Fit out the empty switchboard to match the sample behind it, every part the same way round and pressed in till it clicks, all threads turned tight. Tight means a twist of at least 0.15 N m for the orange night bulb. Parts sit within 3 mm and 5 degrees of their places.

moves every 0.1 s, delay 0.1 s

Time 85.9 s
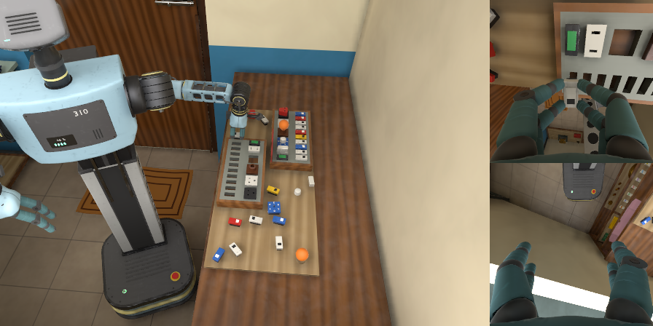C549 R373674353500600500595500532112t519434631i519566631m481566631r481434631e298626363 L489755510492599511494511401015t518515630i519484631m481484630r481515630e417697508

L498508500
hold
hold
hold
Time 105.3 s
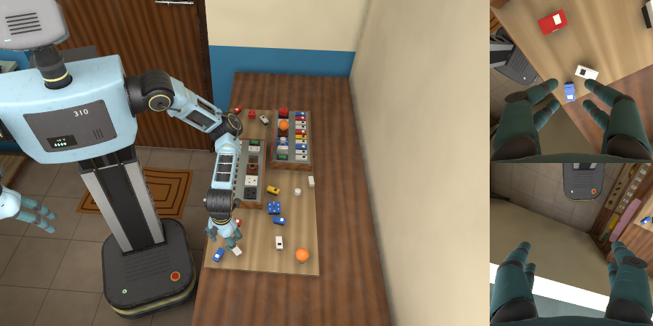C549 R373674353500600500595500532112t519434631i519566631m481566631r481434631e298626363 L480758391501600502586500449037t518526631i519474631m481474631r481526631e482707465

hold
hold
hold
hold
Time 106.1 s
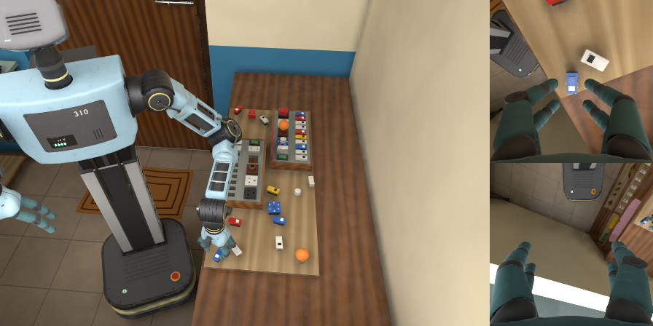C549 R373674353500600500595500532112t519434631i519566631m481566631r481434631e298626363 L477764387500600500588500453037t518526631i519474631m481474631r481526631e481709464

L500527500
hold
Lt500494500i500506500m500506500r500493500
Lt500488500i500512500m500512500r500488500
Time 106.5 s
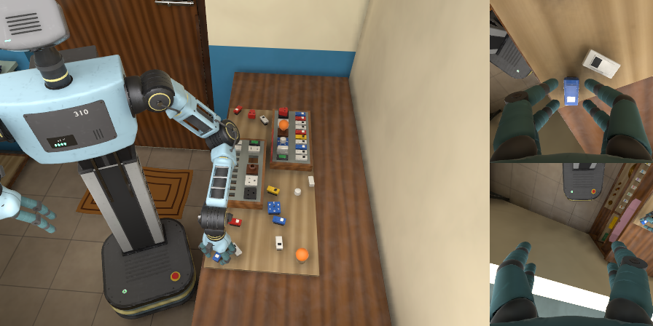C549 R373674353500600500595500532112t519434631i519566631m481566631r481434631e298626363 L477770387500600500588500453035t518525631i519475631m481475631r481525631e479710463

hold
Lt500492497i500513496m500513496r500486495
Lt500482492i500528486m500528486r500471485
Lt500472483i500541471m500541471r500458470
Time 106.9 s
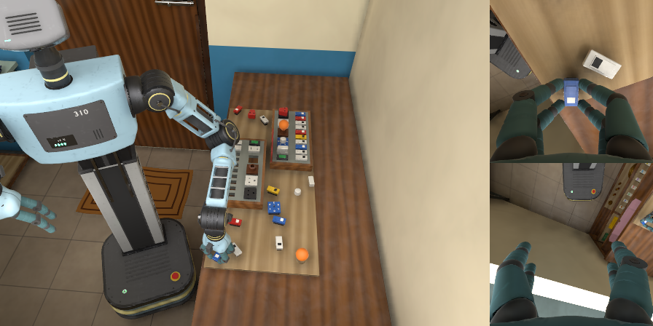C549 R373674353500600500595500532112t519434631i519566631m481566631r481434631e298626363 L477771387500600500588500453018t518517630i519483631m481483631r481517631e479710463

Lt500471483i500542470m500542469r500457469
Lt500471483i500542469m500543468r500457468
hold
L499498501
L500484502i500543468
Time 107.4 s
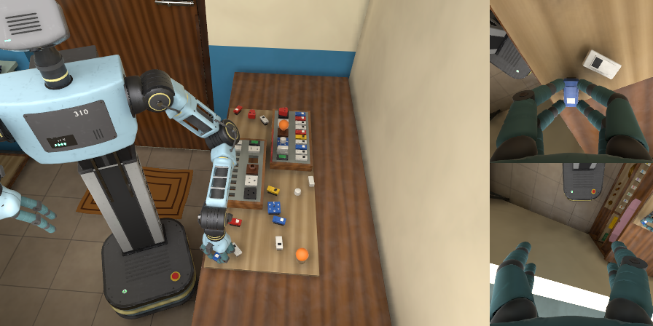C549 R373674353500600500595500532112t519434631i519566631m481566631r481434631e298626363 L477771387500600500588500453015t518515629i519484630m481484630r481515630e479710463

L502468506500502500500
L511452516500508501500
L521446529500514502500e524469527
L536454542501521503500e526459540
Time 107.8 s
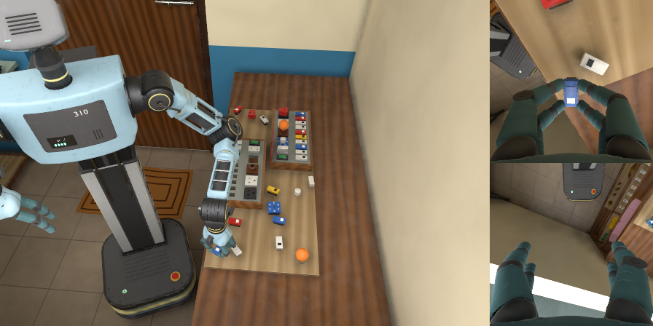C549 R373674353500600500595500532112t519434631i519566631m481566631r481434631e298626363 L480758391499600499585500448015t518515629i519484630m481484630r481515630e484704468

L547469552501526504500e520455548
L551483561501527503500e508459554
L549492568501527503500e494469557
L544497575501524502500
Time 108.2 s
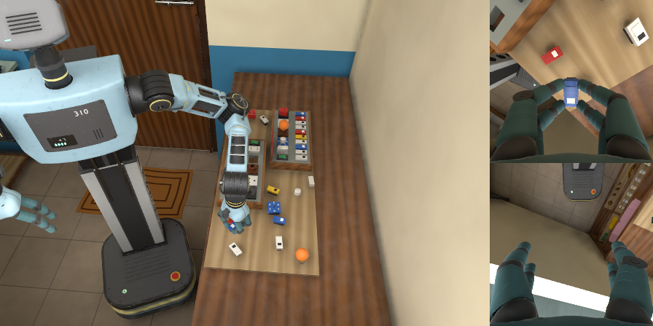C549 R374674353500600500595500532112t519434631i519566631m481566631r481434631e298626363 L493751406496600500571503429015t518515629i519484630m481484630r481515630e488695480

L538499580501523502500
L532499585502521501500e458494552
L525500588502520501500e448503546
L516500590503519500500e439509541
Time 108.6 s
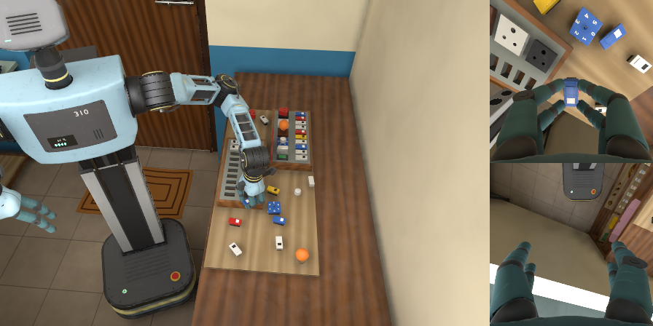C549 R373674353500600500595500532112t519434631i519566631m481566631r481434631e298626363 L504750430493600501551505414015t518515629i519484630m481484630r481515630e479690498

L507501591503518501500e435509535
L498501592503519501500e432507530
L489501591503519501500e428507523
L479502589503520501500e425506517
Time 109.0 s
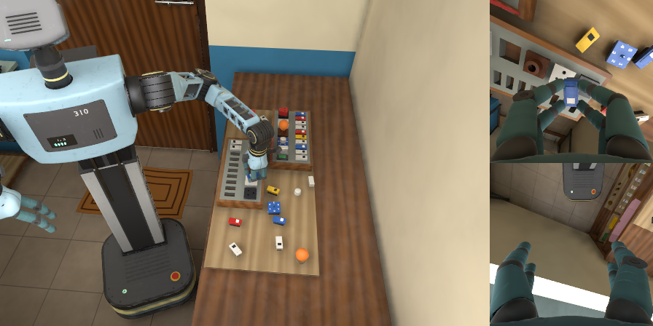C549 R373674353500600500595500532112t519434631i519566631m481566631r481434631e298626363 L505750461492600504530506405015t518515629i519484630m481484630r481515630e454693511

L470503586504522501500e422506509
L461507581504524502500e419507499
L456513573504525502500e422505492
L461522554504521502500e437506487
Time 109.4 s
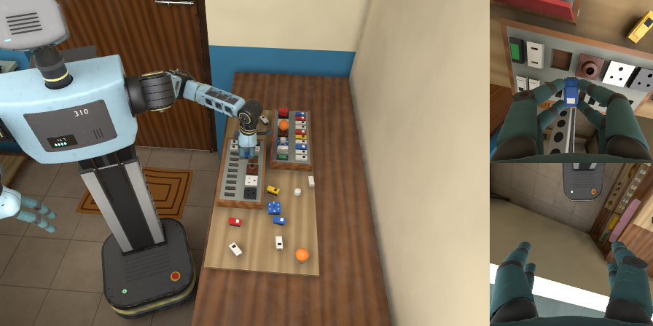C549 R373674353500600500595500532112t519434631i519566631m481566631r481434631e298626363 L495751487493599508506509401015t518515629i519484630m481484630r481515630e429695512

L471528535503515501500e457509485
L483523519t500472485m500543467e476509487
hold
hold
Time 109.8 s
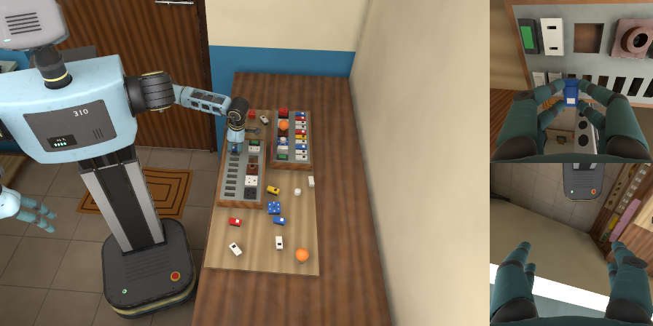C549 R373674353500600500595500532112t519434631i519566631m481566631r481434631e298626363 L488757495493599511494511401015t518515629i519484630m481484630r481515630e419697509

hold
L499502500
hold
L500502500
L500504500500501501500
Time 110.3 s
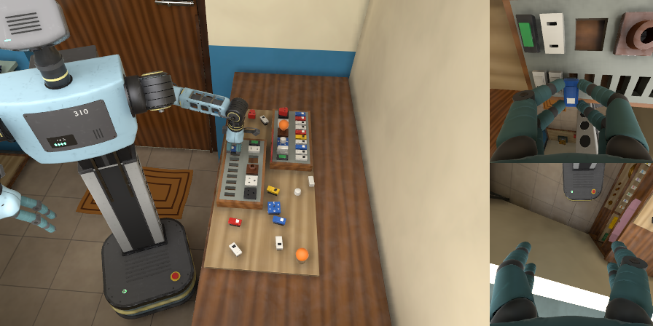C549 R373674353500600500595500532112t519434631i519566631m481566631r481434631e298626363 L487758496493599512493511401015t518515629i519484630m481484630r481515630e417698508

L501507500
L500509500
L500509499
L501506498
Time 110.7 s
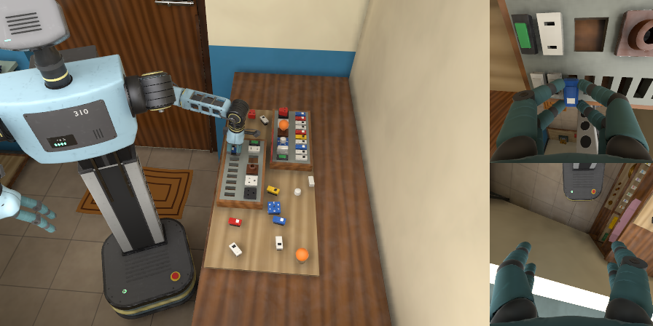C549 R373674353500600500595500532112t519434631i519566631m481566631r481434631e298626363 L487761496492599512492511401015t518515629i519484630m481484630r481515630e418698508

L502504497
L502503499497500498500
L500503500494500497500
L499503502491500495500
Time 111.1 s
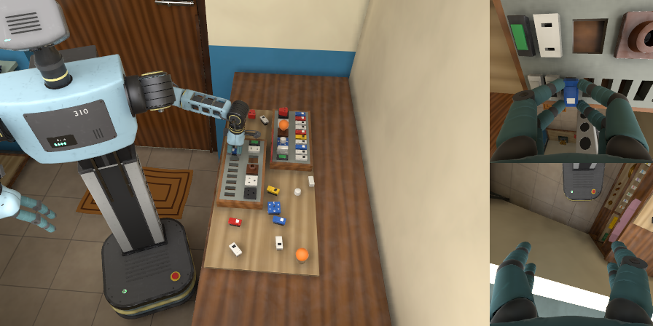C549 R373674353500600500595500532112t519434631i519566631m481566631r481434631e298626363 L488761495493599510492509401015t518515629i519484630m481484630r481515630e418698507

L498503502491500495500
L498503502493500496500
L498503501
L499503501
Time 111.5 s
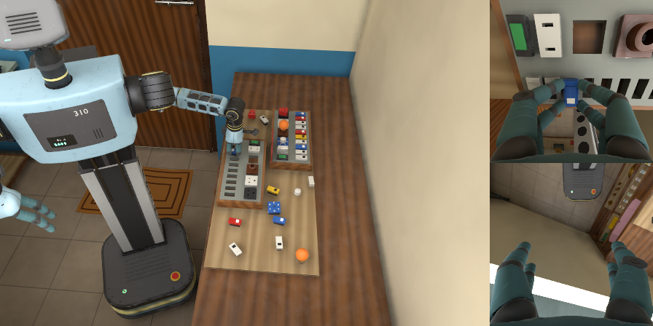C549 R373674353500600500595500532112t519434631i519566631m481566631r481434631e298626363 L488762496498600502493502400015t518515629i519484630m481484630r481515630e414698507

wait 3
L500501500
L500500500t500479490i500535478m500536477r500465478
Lt500493498i500513495m500514495r500487495
Lt500501500i500499500m500499500r500501500
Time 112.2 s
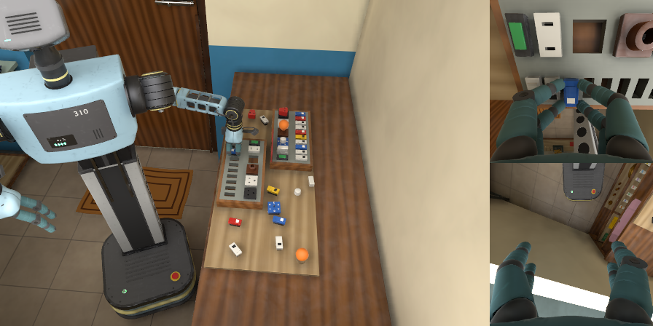C549 R373674353500600500595500532112t519434631i519566631m481566631r481434631e298626363 L487762496498600501493501400015t518515629i519484630m481484630r481515630e414697506

Lt500503500i500497500m500497500r500503500
Lt500504500i500495500m500495500r500504500
Lt500507500i500492500m500492500r500508499
Lt500507501i500491501m500491501r500508500
